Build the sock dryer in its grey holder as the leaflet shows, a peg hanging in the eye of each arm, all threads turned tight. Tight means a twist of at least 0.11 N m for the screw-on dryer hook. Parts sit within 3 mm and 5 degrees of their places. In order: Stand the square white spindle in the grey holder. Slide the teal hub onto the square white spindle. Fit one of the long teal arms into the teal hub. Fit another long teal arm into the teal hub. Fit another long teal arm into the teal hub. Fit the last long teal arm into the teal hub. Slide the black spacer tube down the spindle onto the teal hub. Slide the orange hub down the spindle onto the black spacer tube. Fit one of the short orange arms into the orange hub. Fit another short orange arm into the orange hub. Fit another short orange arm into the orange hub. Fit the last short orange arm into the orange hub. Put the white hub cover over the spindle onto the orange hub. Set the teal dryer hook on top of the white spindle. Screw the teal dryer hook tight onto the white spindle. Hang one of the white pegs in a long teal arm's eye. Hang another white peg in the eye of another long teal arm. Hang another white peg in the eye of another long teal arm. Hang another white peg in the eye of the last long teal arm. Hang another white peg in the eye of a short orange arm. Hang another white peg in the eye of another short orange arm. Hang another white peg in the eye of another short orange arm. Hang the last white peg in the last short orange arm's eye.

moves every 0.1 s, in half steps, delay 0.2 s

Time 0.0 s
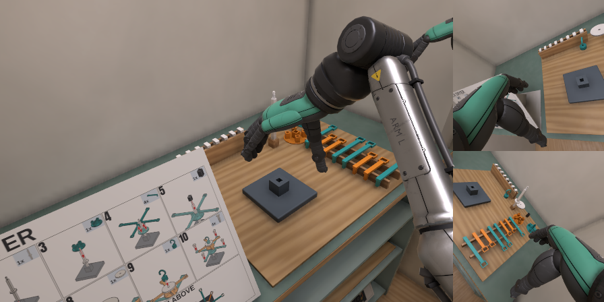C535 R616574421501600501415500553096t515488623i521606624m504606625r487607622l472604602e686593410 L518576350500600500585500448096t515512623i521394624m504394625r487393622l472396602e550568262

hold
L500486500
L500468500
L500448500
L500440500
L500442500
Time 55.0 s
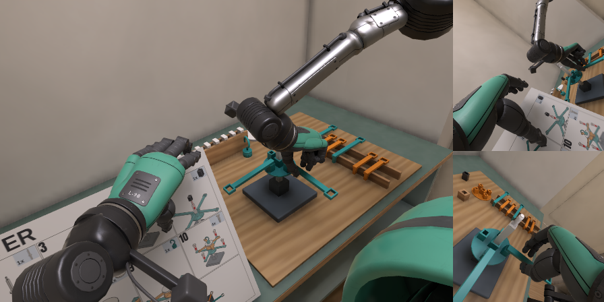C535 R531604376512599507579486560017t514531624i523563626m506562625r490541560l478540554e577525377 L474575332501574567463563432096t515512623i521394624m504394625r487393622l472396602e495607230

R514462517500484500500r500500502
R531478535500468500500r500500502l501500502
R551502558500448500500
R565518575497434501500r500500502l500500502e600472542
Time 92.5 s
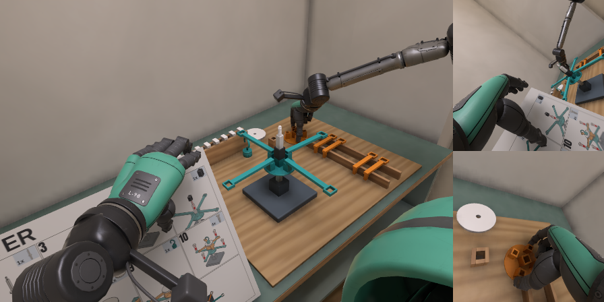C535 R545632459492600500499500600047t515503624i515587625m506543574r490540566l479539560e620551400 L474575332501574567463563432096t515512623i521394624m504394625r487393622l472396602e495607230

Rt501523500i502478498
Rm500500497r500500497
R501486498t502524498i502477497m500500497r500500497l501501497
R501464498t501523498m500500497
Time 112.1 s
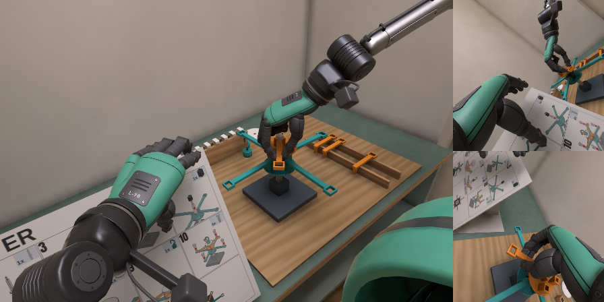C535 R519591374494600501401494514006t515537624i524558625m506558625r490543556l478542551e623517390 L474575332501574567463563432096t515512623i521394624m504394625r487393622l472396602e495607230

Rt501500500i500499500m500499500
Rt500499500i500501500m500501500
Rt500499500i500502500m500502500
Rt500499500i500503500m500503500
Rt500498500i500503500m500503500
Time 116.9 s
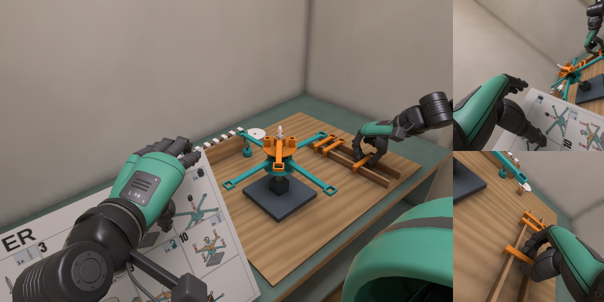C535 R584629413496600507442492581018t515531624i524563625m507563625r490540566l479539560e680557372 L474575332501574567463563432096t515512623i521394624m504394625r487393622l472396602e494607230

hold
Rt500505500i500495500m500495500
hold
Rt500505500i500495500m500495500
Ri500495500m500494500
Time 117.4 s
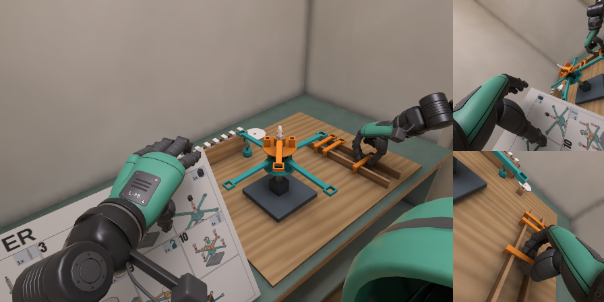C535 R584629413496600508442491581011t515534624i524560626m507560625r490540566l479539560e680557372 L474575332501574567463563432096t515512623i521394624m504394625r487393622l472396602e494607230

Rt500505499i499497499m499497499
Rt501515495i499493498m499494497r500501498l500500498
Rt503525490i498490495m499491494r500500497l500500497
Rt503526489i498489495m499489494
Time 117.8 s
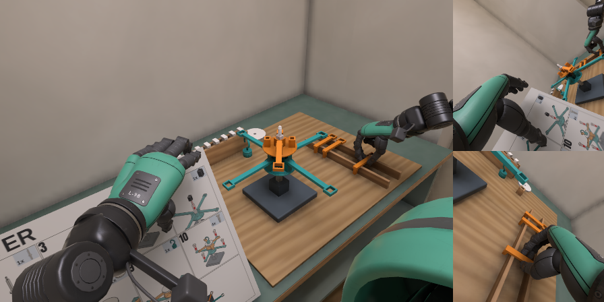C535 R584629413496600508442491581008t515534625i524558626m506557626r490540566l479539559e680557372 L474575332501574567463563432096t515512623i521394624m504394625r487393622l472396602e494607230

R500488500t503526489i497487495m499487494r500500497l501500497
R500466500r500500497
R500446500500502500500t503525490l501501498
R500436500m500488494r500500497l500500498
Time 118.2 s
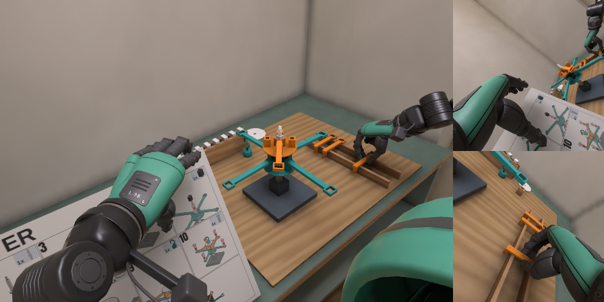C535 R584627413496600508442491581006t515536624i523558625m506557625r491540562l479539556e681557371 L474575332501574567463563432096t515512623i521394624m504394625r487393622l472396602e494607230

R498428499500504500500
R496416501500506500500r500500497l500500498
R479410500500512500500
R456412501500520500500
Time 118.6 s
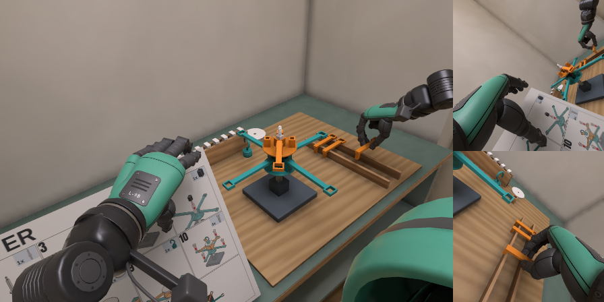C535 R584612413496600508444491583006t515536624i523557625m507557625r491540559l479539553e682557369 L474575332501574567463563432096t515512623i521394624m504394625r487393622l472396602e494607230

R427424500500528500500r499501499l500501499
R405438502502534501500
R392446496502538501500e364436600
R393450481502540501500r500501499l500501499e347434580
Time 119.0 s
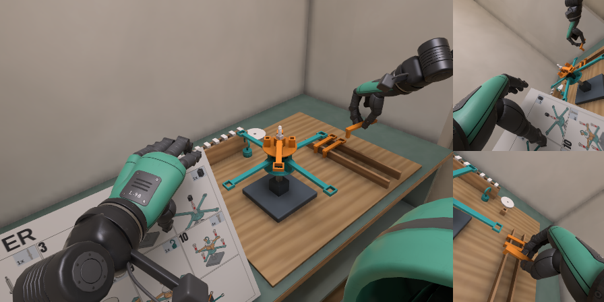C535 R571597413497600509460490591006t515536624i523557625m507557625r490541557l479540552e669549383 L474575332501574567463563432096t515512623i521394624m504394625r487393622l472396602e494607230

R401452463502542501500e344434558
R410456440502544501500e338444537
R419458422502544501500r500502499e343448518
R430462409503542499500e349436495
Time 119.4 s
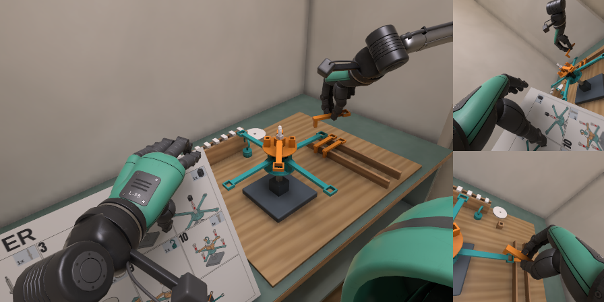C535 R551587407499599511488489599006t515536624i523557625m507557625r490541556l478541551e638537396 L474575332501574567463563431096t515512623i521394624m504394625r487393622l472396602e494607230

R445472414503538499500e372426475
R459486431502530501500e399438467
R476500457500518500500e441458473
R489508480498508499500e472474483
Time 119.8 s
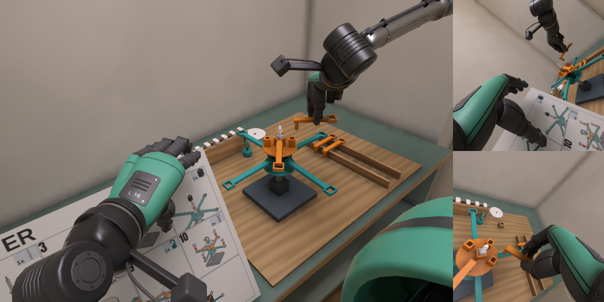C535 R540582390502599513514487598006t515536624i523557625m507557625r490543556l478541551e612524393 L474575332501574567463563432096t515512623i521394624m504394625r487393622l472396602e495607230

R499510497e490486491
R501508503e500488494
Re504488495
hold
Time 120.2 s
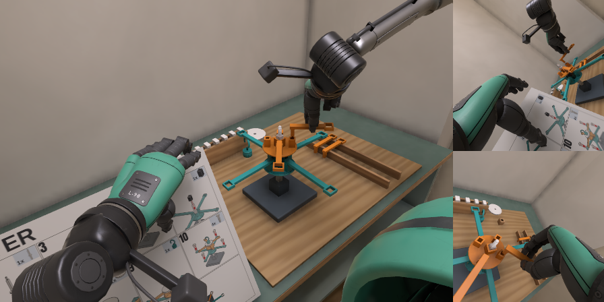C535 R538583388503599512518488598006t515536624i523557625m507557625r490543556l478541551e608520390 L474575332501574567463563432096t515512623i521394624m504394625r487393622l472396602e495607230

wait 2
R500500500
hold
R500502500499498502500
R502506501497496503500
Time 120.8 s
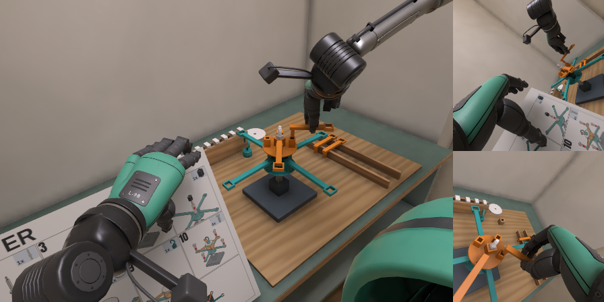C535 R538584388503599512517488598006t515536624i523557625m507557625r490543556l478541551e608519390 L474575332501574567463563432096t515512623i521394624m504394625r487393622l472396602e495607230

R504510501
R502512501
R500510500
R498508499
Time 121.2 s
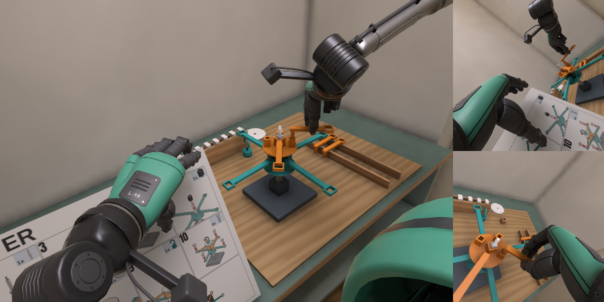C535 R539585388501599510516490598006t515536624i523557625m507557625r490543556l478541551e610520391 L474575332501574567463563432096t515512623i521394624m504394625r487393622l472396602e495607230

hold
hold
hold
R502508501
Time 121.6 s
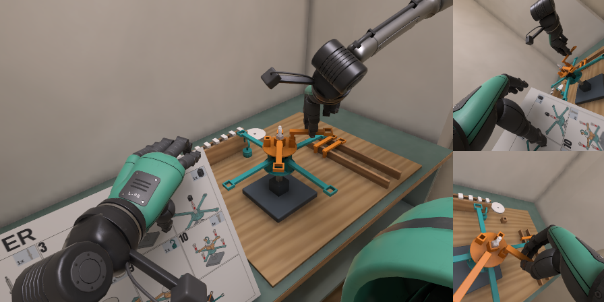C535 R538586388501599510516490598006t515536624i523557625m507557625r490543556l478541551e609521391 L474575332501574567463563432096t515512623i521394624m504394625r487393622l472396602e495607230

R502518501
R500520500
R500514500
hold
R500504500
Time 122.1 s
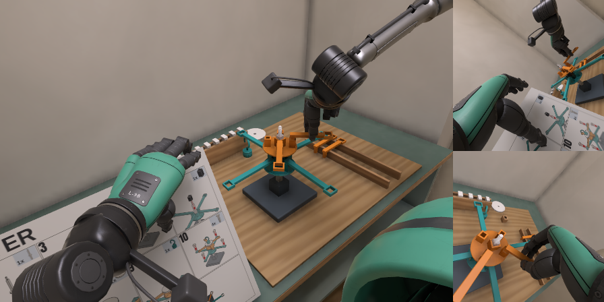C535 R538589388501599510516490598006t515536624i523557625m507557625r490543556l478541551e609522391 L474575332501574567463563432096t515512623i521394624m504394625r487393622l472396602e495607230

hold
R500500500
hold
hold
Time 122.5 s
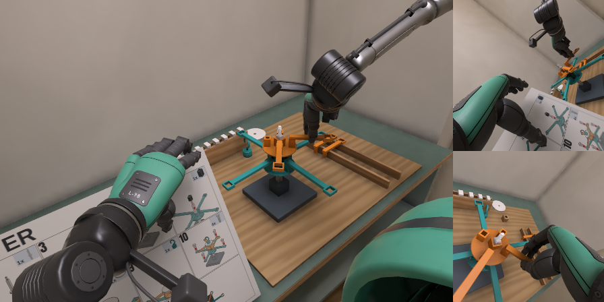C535 R538590388501599510516490598006t515536624i523557625m507557625r490543556l478541551e608523391 L474575332501574567463563432096t515512623i521394624m504394625r487393622l472396602e495607230

Rt502522491i499490496m499490495
Rt500509497i500496498m499496498
Rt500499500i500501500m500501500
Rt500499500i499501500
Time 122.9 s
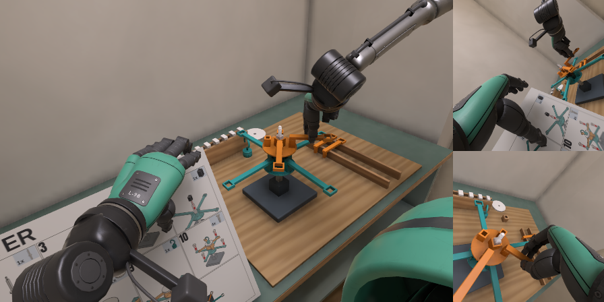C535 R538590388501599510516490598007t515536624i523557625m507557625r490543556l478541551e608522391 L474575332501574567463563432096t515512623i521394624m504394625r487393622l472396602e495607230

Rt500498500i499502500m500501500
Rt500498500i499502500m500502500
Rt500496500i500504500m500504500
hold
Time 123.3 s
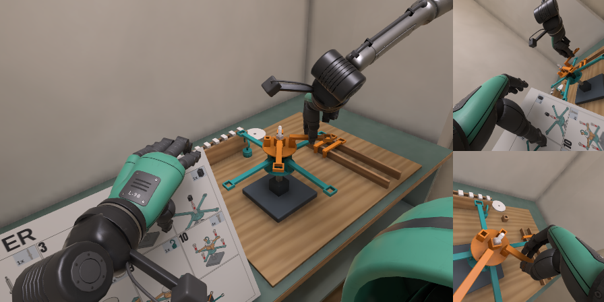C535 R538590388501599510516490598012t515533625i523560625m507559626r490543556l478541551e608522391 L474575332501574567463563432096t515512623i521394624m504394625r487393622l472396602e495607230

Rt500498500r500499502l501498502
Rr500498506l500498505
R500498500i501500500r500499504l500499504
R500482500r500499503l500499503
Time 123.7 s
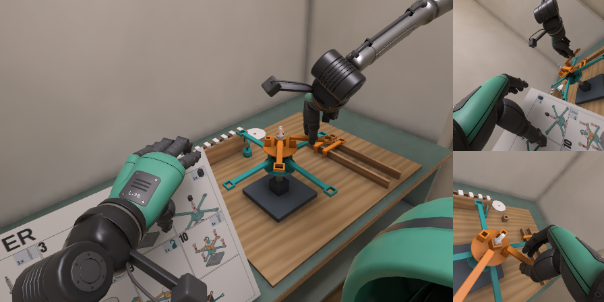C535 R538590388501599510516490598018t515530625i523563625m507563626r490542557l479540552e608522391 L474575332501574567463563432096t515512623i521394624m504394625r487393622l472396602e495607230

R500464500499498502500r500498504l500500502
R509464511499492502500
R522480530500484500500l501500502
R539510556501472498500t500501500r500500502l501500502e586512514
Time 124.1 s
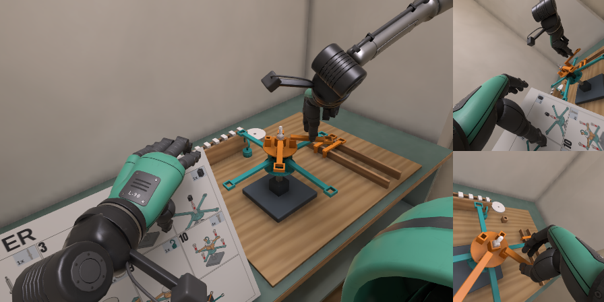C535 R539585389500599510514490599018t515530625i524563626m507563626r490539563l478539557e611521391 L474575332501574567463563432096t515512623i521394624m504394625r487393622l472396602e495607230

R552534575500462500500e613528514
R560550584498458499500r500501501l500500502
R560552584498458499500r500501501
R558556581500458500500
